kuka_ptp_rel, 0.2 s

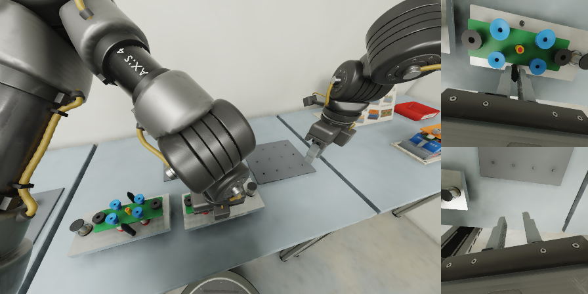R joints 139 36 -120 123 -70 32 -42, 430 -260 1043, 0 0 -100, 57 -82 0, 30. L joints 126 -7 -97 135 -65 14 66, 309 15 962, 15 4 -99, 25 -97 0, 13. Torso joints 651. Base. Head 1 43. Camera 132 2 1352, 73 1 -68, 2 -100 0

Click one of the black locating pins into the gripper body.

R: PTP_REL {A1 0.03, A2 -0.05, A3 0.04, A4 0.03, A5 0.00, A6 0.03, A7 0.08}
L: PTP_REL {A1 -0.49, A2 -0.18, A3 -0.37, A4 0.32, A5 -0.03, A6 -0.76, A7 0.28}
L: GRIP(0.1)
